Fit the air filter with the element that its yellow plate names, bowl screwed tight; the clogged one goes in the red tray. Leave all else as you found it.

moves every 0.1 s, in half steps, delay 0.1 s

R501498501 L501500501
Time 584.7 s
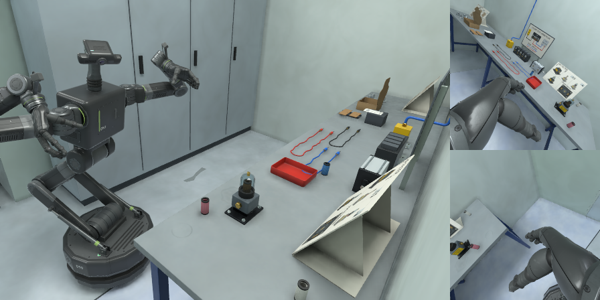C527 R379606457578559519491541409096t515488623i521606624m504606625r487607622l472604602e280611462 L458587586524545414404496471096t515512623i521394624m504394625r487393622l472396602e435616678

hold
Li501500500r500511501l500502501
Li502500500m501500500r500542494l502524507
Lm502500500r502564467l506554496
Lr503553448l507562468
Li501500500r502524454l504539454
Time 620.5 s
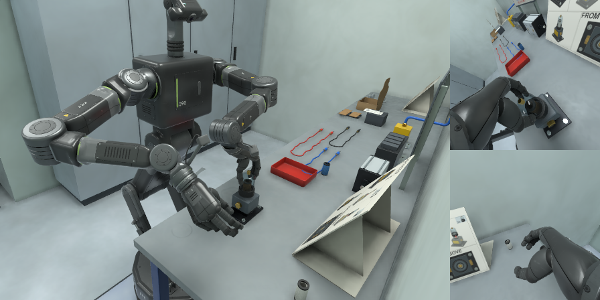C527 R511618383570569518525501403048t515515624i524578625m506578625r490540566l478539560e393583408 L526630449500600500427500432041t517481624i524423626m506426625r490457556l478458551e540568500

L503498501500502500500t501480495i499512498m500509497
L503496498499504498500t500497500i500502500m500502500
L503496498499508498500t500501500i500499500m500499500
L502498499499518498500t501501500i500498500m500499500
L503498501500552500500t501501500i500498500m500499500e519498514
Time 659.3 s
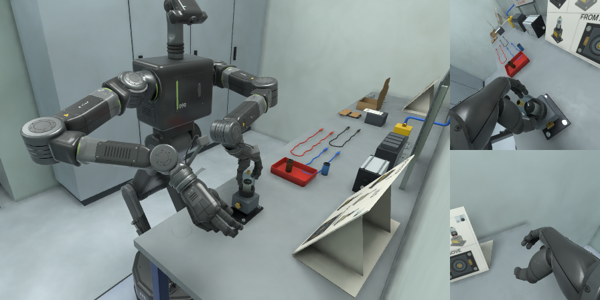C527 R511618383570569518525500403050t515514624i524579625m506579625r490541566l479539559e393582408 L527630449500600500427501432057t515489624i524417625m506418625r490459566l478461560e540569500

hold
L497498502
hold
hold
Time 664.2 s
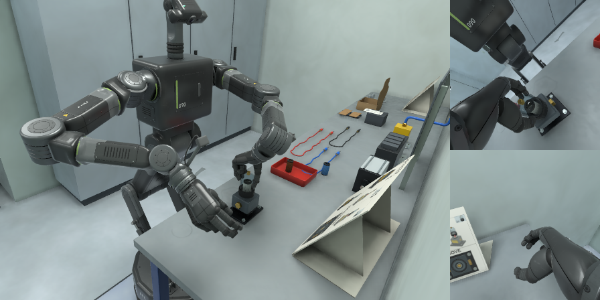C527 R511619382570569518525500403050t515514624i524579625m506579625r490541566l479539559e393583408 L527631447501600500579499439049t516485624i524420626m507422625r490458556l478458550e549577507

L503498505498384501500t500504500i499497500r500501505l501502506
L501496504498382501500t499500500i499501500l501501503
L501496504498380501500i500502500r500500502l501502504e568500601
L501496504498384501500i500502500r500500502l501502503
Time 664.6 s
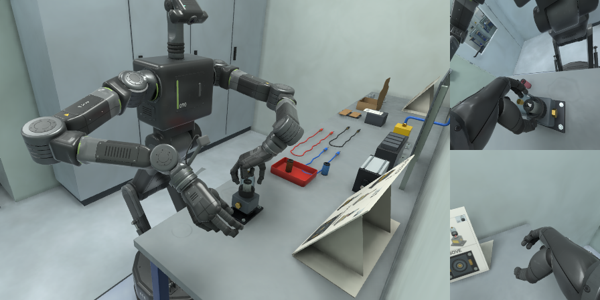C527 R511618383570569518525500403050t515514624i524579625m506579625r490541566l479539559e393582408 L527631448501600500599499516058t515490624i523416626m507418625r490459561l478460555e565578526

L501496504497398502500t500499500r500500502l500501504e541460571
L499498503497410502500r500500502l500500502e526442545
L501498504498418501500r500500502
L499498506498424501500r500500502
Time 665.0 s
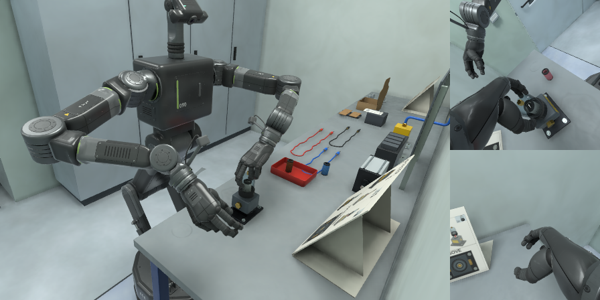C527 R511619383570569518525500403050t515514624i524579625m506579625r490541566l479539559e393582408 L528631448501600501564499577056t515489624i524418626m507418625r490459564l478461559e571568537

L499498506498430501500e503476512
L499498506498430501500e504522509
L499500506501420502500e500560500
L501496502500408500500
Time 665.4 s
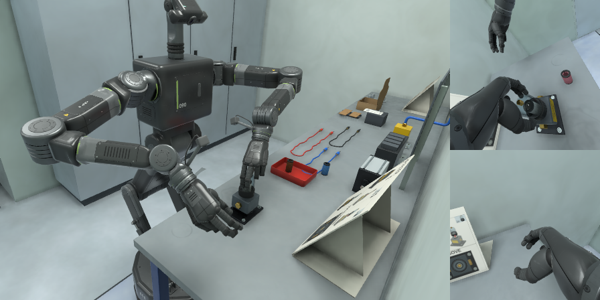C527 R511618383570569518525500403050t515514624i524579625m506579625r490541566l479539559e393582408 L527631448500600501519499598056t515489624i524418626m507418625r490459565l478461559e572570539

L501498502499396498500
L498496501497388499500
L497498502499384498500
L498498504500382500500e444520410
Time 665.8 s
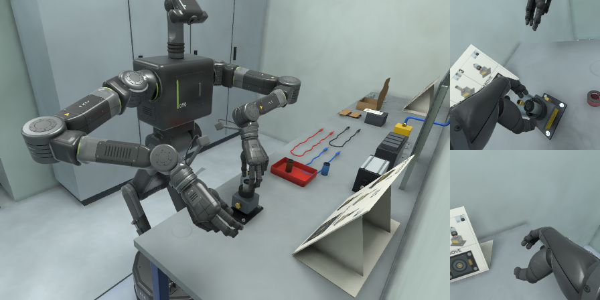C527 R511618383570569518525500403050t515514624i524579625m506579625r490541566l479539559e393582408 L527631448499600500448500585056t515489624i524418626m507418625r490459565l478461559e566576528

L498498504502382499500
L498498504502382499500e432488411
L496500505502382499500e429476416
L498496504502382499500e428480426
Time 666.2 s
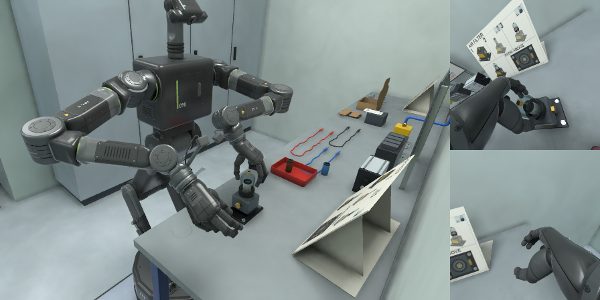C527 R511619383570569518525500403050t515514624i524579625m506579625r490541566l479539559e393582408 L527631448499600499402500519056t515489624i524418626m507418625r490459565l478461559e553576511

L496498505503382501500e429470434
L498498504503384501500e437458446
L499496503502408499500e449462460
L498496504500452500500
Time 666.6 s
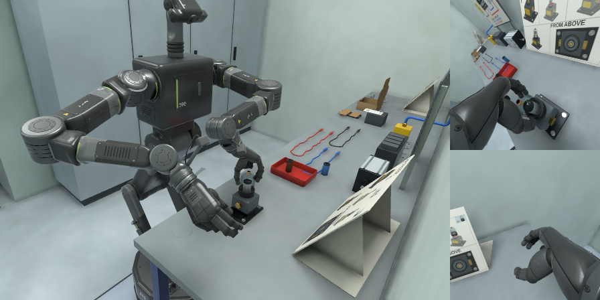C527 R511619383570569518525500403050t515514624i524579625m506579625r490541566l479539559e393583408 L527632448500600499419500441056t515489624i524418626m507418625r490459565l478461559e541570500

hold
L501500504501500502500
hold
hold
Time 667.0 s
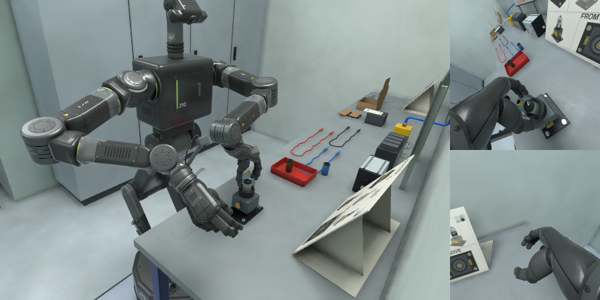C527 R511618383570569518525500403050t515514624i524579625m506579625r490541566l479539559e393582408 L527631449500600500427500432056t515489624i524418626m507418625r490459565l478461559e540569500

L499498503500504500500t500497500i500502500m500503500
L499498503500508500500t500492500i500508500m500509500
L501498504500510500500t500488500i500512500m500512500
L501498504500518500500t500496500i500502500m500502500
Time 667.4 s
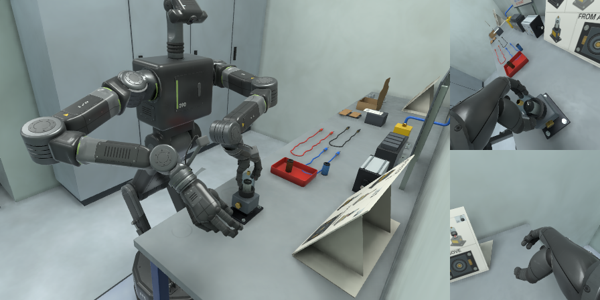C527 R511619383570569518525500403050t515514624i524579625m506579625r490541566l479539559e393582408 L527631448500600500424500435047t515485624i524422626m507422626r490459565l478461559e541569500

L499498503498554501500t501486498i499505499m499505498r500500499l501499499e524500518
L499500503500592500500t502472493i499511497m499510496r500500497l501500497e540508531
L502500503500610500500t502466489i498516496m499515494e553514544
L502498503499614498500t502468490m500515495r500500497l501500497
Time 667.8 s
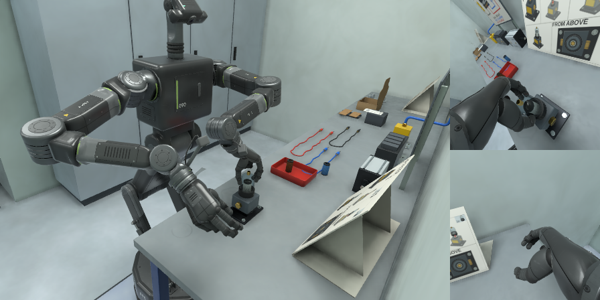C527 R511618383570569518525500403050t515514624i524579625m506579625r490541566l479539559e393582408 L527631449500600501403500474043t516481624i524423625m506424625r490459564l479461557e548569506

L504498502497616499500t502465489i498519496m500518495r500500497l501500498
L504496502500616500500l501499498
L504498502500614500500r500500497l500500498
L503498501500614500500l500500498
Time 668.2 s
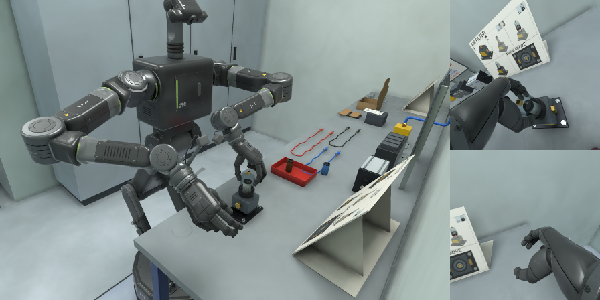C527 R511618383570569518525500403050t515514624i524579625m506579625r490541566l479539559e393582408 L527631449500600501415500553042t515481624i524424625m505425625r490459560l479460555e561566520

L503498501500616500500e552484583
L503498501498614501500r500499498l500499498
L501498502498602501500e528484559
L501498502498586501500
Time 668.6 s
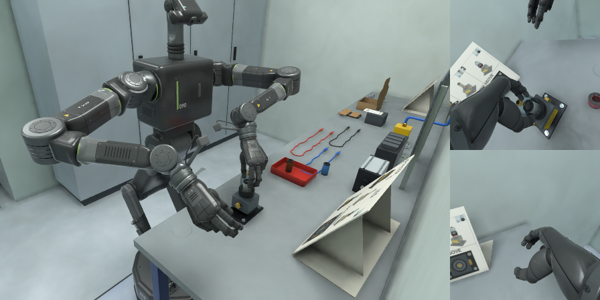C527 R511619383570569518525500403050t515514624i524579625m506579625r490541566l479539559e393582408 L527631448501600501480499598042t515481624i524424625m505425625r490459558l479460552e570563535

L503498501498576501500r500499498l500499499
L503498501499570503500
L502498499499566503500
L502498499498566501500e503548501
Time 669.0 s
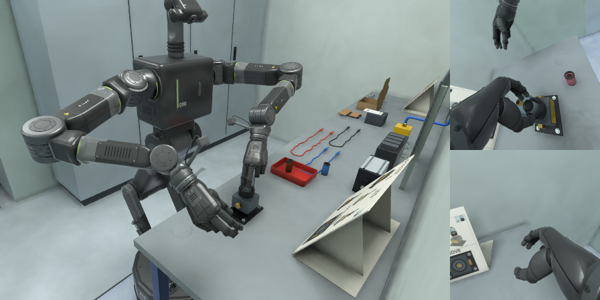C527 R511619383570569518525500403050t515514624i524579625m506579625r490541566l479539559e393582408 L527631448501600501534499594042t515481624i524424625m505425625r490458556l478459551e571562537

L502498499500570500500e498582494
L502498499501580502500
L500498500501588502500
L499500498501600502500
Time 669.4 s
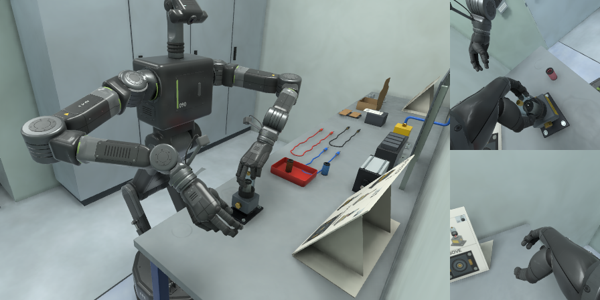C527 R511618383570569518525500403050t515514624i524579625m506579625r490541566l479539559e393582408 L527631448501600500577499564042t516482624i524424625m506425625r490458556l478459551e569576534

L499500498500608500500
L498500501501616502500t500464488r499499500l500499500e437506403
L498500501501616502500
L497498502502616499500
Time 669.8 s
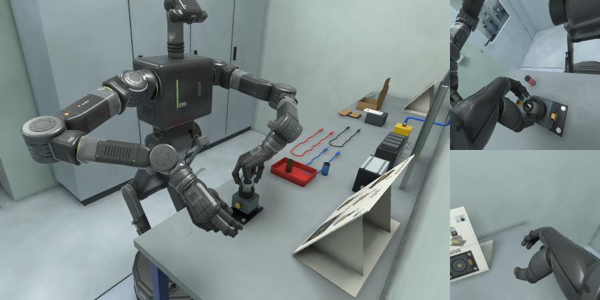C527 R511619383570569518525500403050t515514624i524579625m506579625r490541566l479539559e393582408 L527632448500600499600500493042t516481624i524424625m506425625r490458556l478458551e557579516

L497498502502618499500e406484404
L497500502502618499500
L497498502502612499500
L497498502502574499500
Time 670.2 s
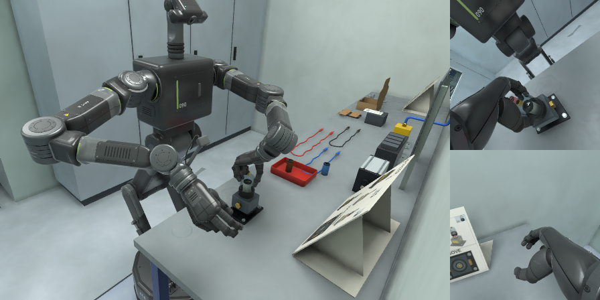C527 R511618383570569518525500403050t515514624i524579625m506579625r490541566l479539559e393582408 L527632448500600499563500422042t515481624i524424625m506425625r490457556l478458551e541576501

L497498502502532499500
hold
hold
hold
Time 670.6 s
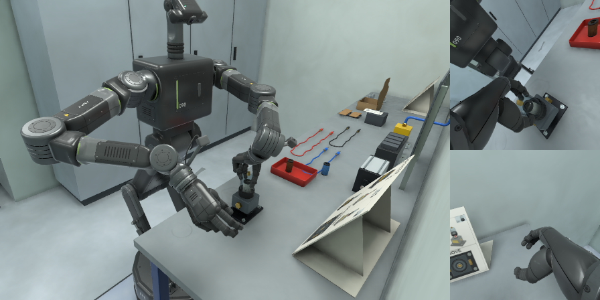C527 R511618383570569518525500403050t515514624i524579625m506579625r490541566l479539559e393582408 L527632448500600500543500410042t515481624i524424625m506425625r490457556l478458551e538575499

Lt500480495i499510498m501510497
L497498502500496500500t500498500i500501500m500501500
L497498502500492500500t500501500i500499500m500499500
L498498504500482500500t500501500i500499500m499499500e506496501
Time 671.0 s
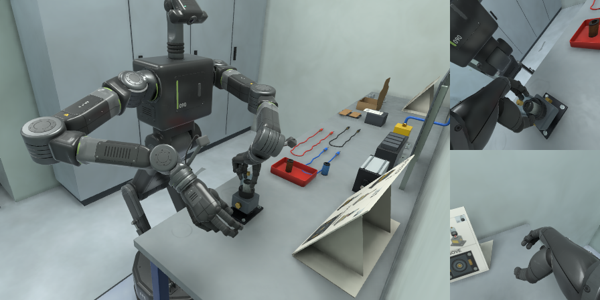C527 R511618383570569518525500403050t515514624i524579625m506579625r490541566l479539559e393582408 L527632448500600500546500411045t515483624i524423625m506423625r490457556l478458551e538576499

L498498501500446500500t500501500i499498500m500498500
L501498502500410500500t500502500i499498500m500497500
L503498505500390500500t500508500i499493500m500494500r500502502l500501501e579516567
L503496505500382500500t500506500m500496500r500501504l501502505
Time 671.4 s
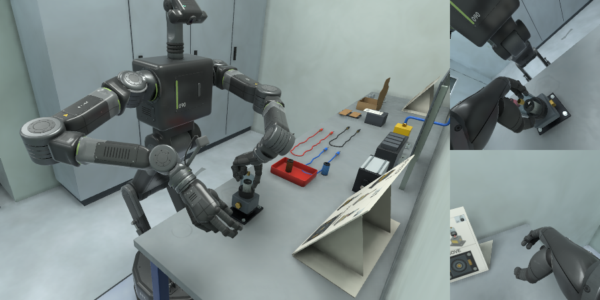C527 R511619382570569518525500403050t515514624i524579625m506579625r490541566l479539559e393582408 L527632447501600500585499447051t514486624i524420625m506420625r490458556l478458551e549577507

L503496505498382501500t500503500i500497500r501503505l500501503e585510594
L502496503498382501500i500501500r500501506l501502505
L501496504498384501500m501500500l500500503e567494599
L499496503497384502500r500499503
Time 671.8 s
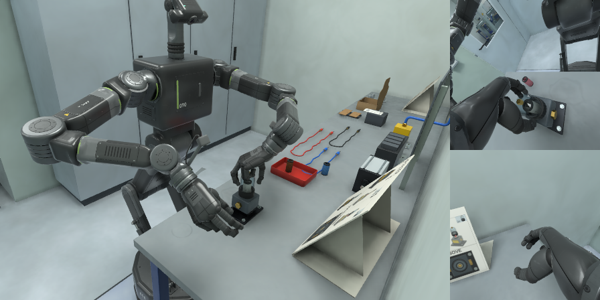C527 R511618383570569518525500403050t515514624i524579625m506579625r490541566l479539559e393582408 L527632448502600501597498526057t514489624i523417625m506418625r490460563l478460557e565578526

L499494503497396502500i500501500r500500502l500500502e541462571
L499496503497410502500r500500502
L501496504498420501500e515436529
L501498504498424501500l501500501
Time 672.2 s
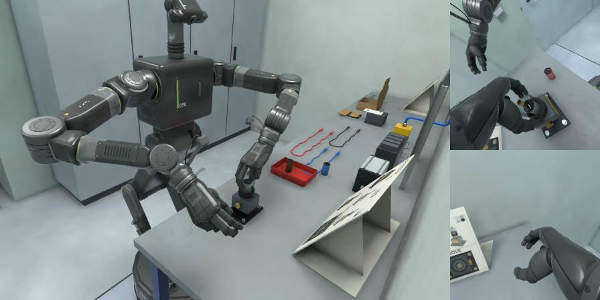C527 R511618383570569518525500403050t515514624i524579625m506579625r490541566l479539559e393582408 L527632448501600500559499580056t514489624i523418625m507418625r490460565l478460558e571569537

Re500502500 L499496506498428501500e504472509
L499498506499430503500e505522511
L499500506501420502500l500501501e500560500
L501498502500408500500
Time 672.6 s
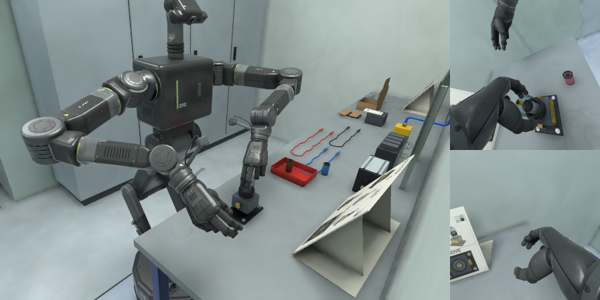C527 R511619383570569518525500403050t515514624i524579625m506579625r490541566l479539559e393582408 L527632449500600501511499599056t514489624i523418625m507418625r490460566l479461559e572570539

L500496500497396499500
L500496500499388498500
L497498502499384498500
L498496504499382498500e445520412
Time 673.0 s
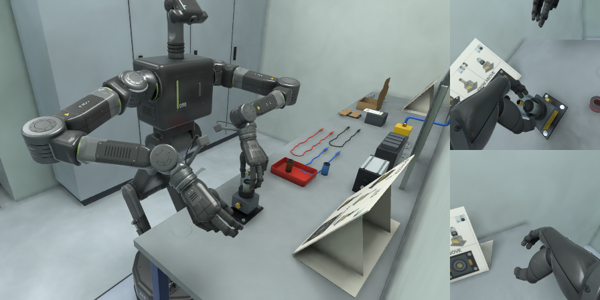C527 R511618383570569518525500403050t515514624i524579625m506579625r490541566l479539559e393582408 L527632448499600500440500580056t514489624i523418625m507418625r490460566l479461560e566576528

L498498504502382499500
L498498504503382501500e433492412
L496500505503384501500e429480416
L499496506503384498500e433476429
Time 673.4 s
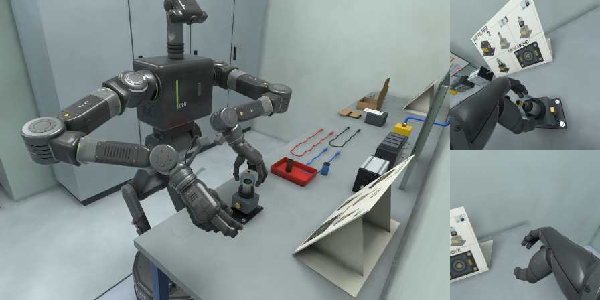C527 R511619383570569518525500403050t515514624i524579625m506579625r490541566l479539559e393582408 L527632448499600499400499509056t514489624i523418625m507418625r490460566l479461560e553577511

L496498505504384499500e429468434
L498498504503384501500e435458443
L498494501500408500500e449460460
L499496503500452500500
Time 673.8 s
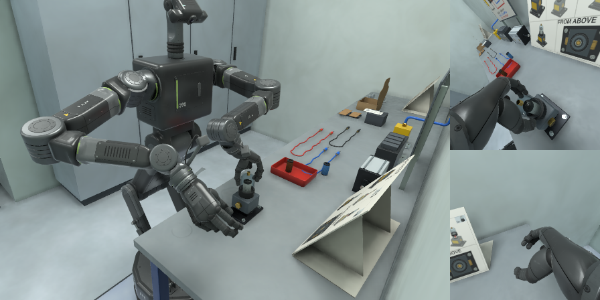C527 R511619383570569518525500403050t515514624i524579625m506579625r490541566l479539559e393583408 L527632448500600500422500437056t514489624i523418625m507418625r490460566l479461560e541570501

L499494503
hold
hold
L499496503500504500500t501497500i500503500m500503500
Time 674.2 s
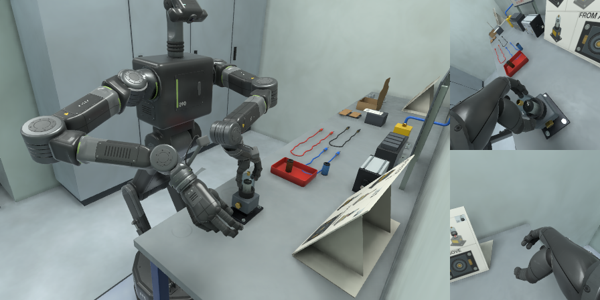C527 R511619383570569518525500403050t515514624i524579625m506579625r490541566l479539559e393582408 L527632448500600500426500433056t514489624i523418625m507418625r490460566l479461560e540569500

L499498503500506500500t501492500i500508500m500509500
L501498504500510500500t500488500i500512500m500512500
L501498504500520500500t500496500i500502500m500502500
L501498504499554498500t501487498i499505499m499504498r500500498l500499498e524504518
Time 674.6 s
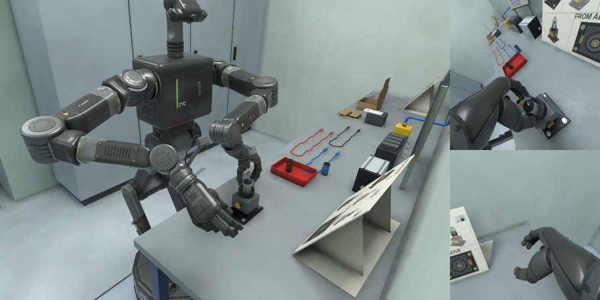C527 R511618383570569518525500403050t515514624i524579625m506579625r490541566l479539559e393582408 L527632449500600500421500439045t515484625i524424626m507425626r490460566l479461560e541568501

L501498502500590500500t502473493i499511497m499510495r500500497l501500497e540510531
L502498503500612500500t503466490i499516497m499515495e555514545
L502498503500616500500t502468490r500500497l501499497
L504498502497616499500t502465489i499520496m500518495r500500497l501499497
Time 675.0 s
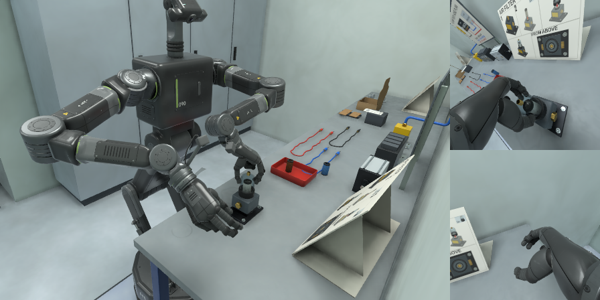C527 R511618383570569518525500403050t515514624i524579625m506579625r490541566l479539559e393581408 L527632449500600500400500506042t516481624i524423625m505425625r490460563l479461557e552570509

L503496501500616500500
L503496501500616500500r500500497l500500498
L503498501500616500500l500500498e555482581
Re500500500 L501498502498614501500
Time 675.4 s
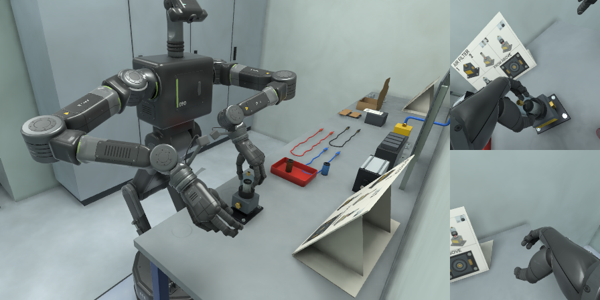C527 R511618383570569518525500403050t515514624i524579625m506579625r490541566l479539559e393581408 L527632449500600501436500577042t515482624i524425625m506426625r490460559l479460554e564565525

L501498502498612501500r500499498l500499498e538480571
L501498502498600501500
L500498500500584500500
L500498500501576502500t504465489r500499499l500499499
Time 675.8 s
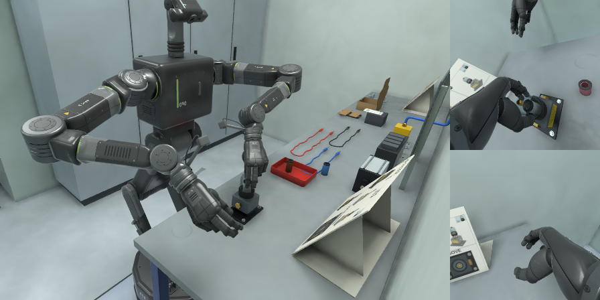C527 R511618383570569518525500403050t515514624i524579625m506579625r490541566l479539559e393581408 L527632448501600501503499600042t515482624i524425625m506425625r490459557l478459552e570562536

L501498502499570503500
L501498502498566501500
L500498500500564500500t503465489i497518496m500516495r499499499
L500498500500568500500e499572496
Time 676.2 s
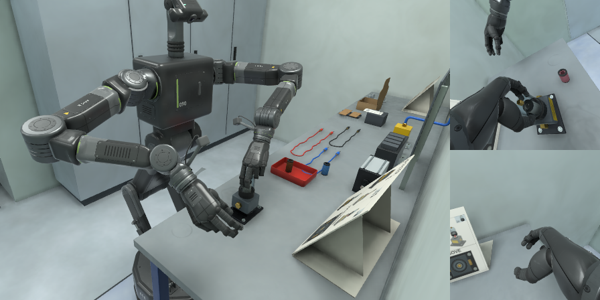C527 R511618383570569518525500403050t515514624i524579625m506579625r490541566l479539559e393581408 L528632448500600501548499588042t516482625i524424625m506426625r490458557l478458551e571563537

L498498501498578501500
L498498501498586501500
L498498501500598500500
L498498501500606500500
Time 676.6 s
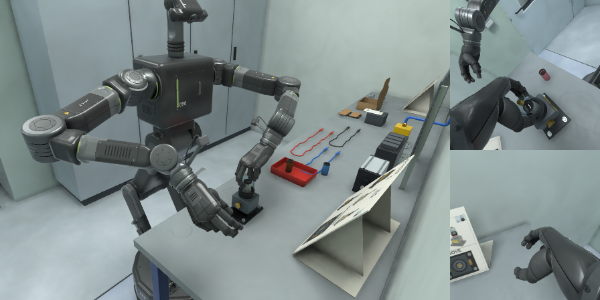C527 R511618383570569518525500403050t515514624i524579625m506579625r490541566l479539559e393581408 L527632448500600500589500546042t516482625i523424625m506426625r490458556l478458551e567576531

L497498502500604500500
L498498504500594500500e444498420
L498498504499578498500t499464488i499519495r500499499
L499498506501566497500
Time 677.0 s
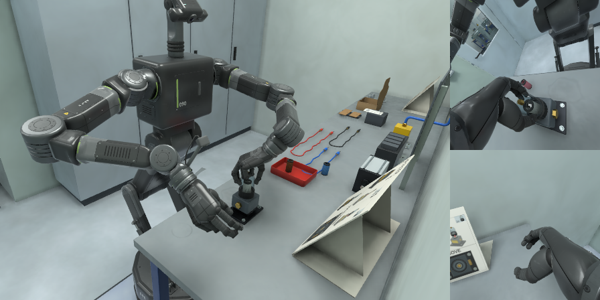C527 R511619382570569518525500403050t515514624i524579625m506579625r490541566l479539559e393581408 L527632447499600499598500482041t521482625i522424625m505427625r490458556l478458551e557578515

L499498506502554499500t494464488
L500498507502546499500
L500498507500532500500t490465488
hold
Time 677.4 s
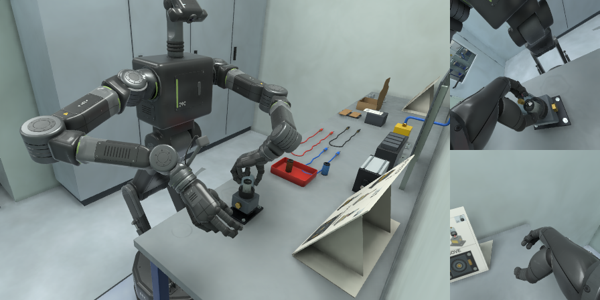C527 R511619382570569518525500403050t515514624i524579625m506579625r490541566l479539559e393581408 L526632447499600500589500453040t526481624i522424625m504429625r490457556l478458551e550577508

L501498504500494500500t485465488i500520496
hold
Lt483465488
hold
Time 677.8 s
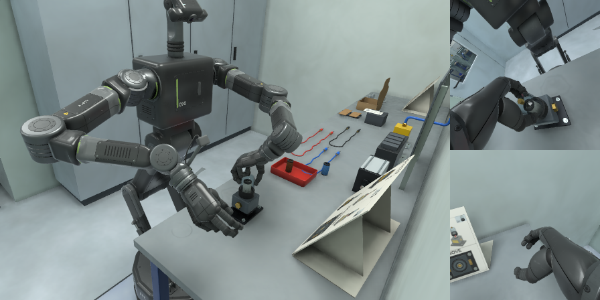C527 R511618383570569518525500403050t515514624i524579625m506579625r490541566l479539559e393581408 L527632447499600500590501457040t524481624i523423625m504428625r490457556l478458551e551578509

Lt483465487m502513495
L499498506499500498500t494480495i500512498m501508497
L500496507501494497500t500498500i500501500m500501500
L500496510501490497500t502501500i500499500m500499500
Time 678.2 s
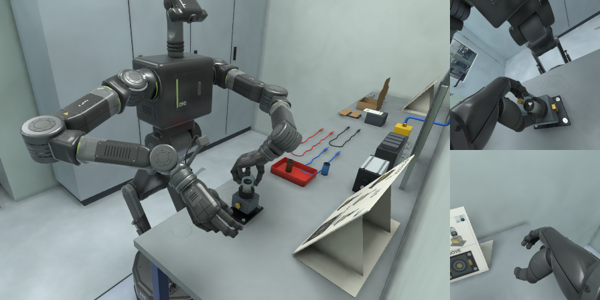C527 R511619383570569518525500403050t515514624i524579625m506579625r490541566l479539559e393581408 L527632447500600500592500460042t523482624i523423625m504428625r490457556l478458551e552578510

L501496509502488499500t501501500i500498500m500498500
L503486508500488500500t501500500i500497500m500498500
L502468506t501501500i500497500m500498500
L501446504t498507500i500493500m501492500r500501502l500501501
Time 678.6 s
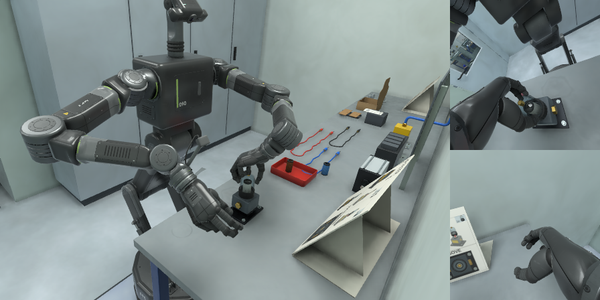C527 R511618383570569518525500403050t515514624i524579625m506579625r490541566l479539559e393581408 L527629448500600500594500467047t523484625i523420626m504424625r490457556l478458551e554577512

L498424504t495512500i500488500m502485500r500502506l500501503e503460498
L495416511493496500500t493515500i501484500m502482500r500501505l500501503e520450515
L493416526482490498500i501489500r500501503l501502506e544456547
L494430541474486498500t496506500i500496500m501494500r500502504l501501503
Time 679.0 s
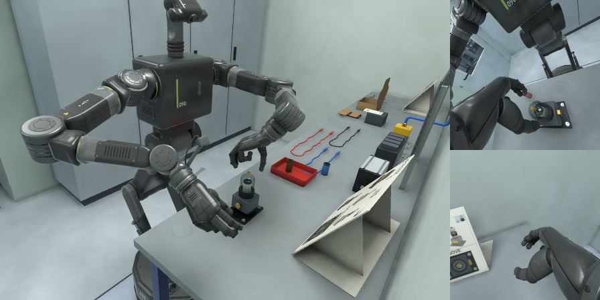C527 R511619382570569518525500403050t515514624i524579625m506579625r490541566l479539559e393582408 L526614450501600494595497470078t517499625i524404626m506407625r490459561l478460555e559568517

L492446549470484499500i500501500l500500503
L490458550468482500500l500500502
L488464549466482499500r500500502
L486466548466484499500
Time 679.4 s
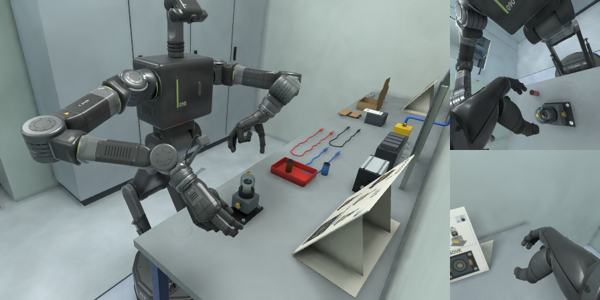C527 R511618383570569518525500403050t515514624i524579625m506579625r490541566l479539559e393582408 L525604458505596472598490483081t515501625i524405626m506405626r490461564l478461558e570566535

L486466548468484500500r500499501l501500501
L488466547468484500500r500499501
L488466547468484500500e518494580
L489470544473486499500e513490573
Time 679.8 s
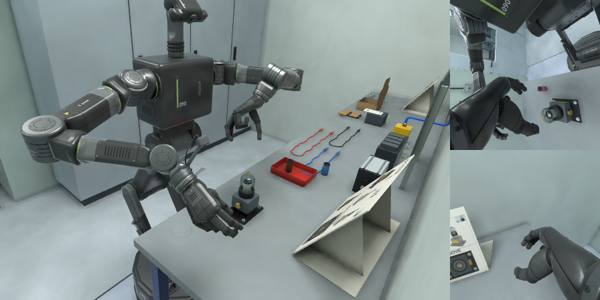C527 R511618383570569518525500403050t515514624i524579625m506579625r490541566l479539559e393581408 L522597467510587452599487498081t515501625i524405626m506405626r490460566l479461559e576566553

L491474537476488500500
L491480530480490499500
L494484523486492500500
L497488517490494500500
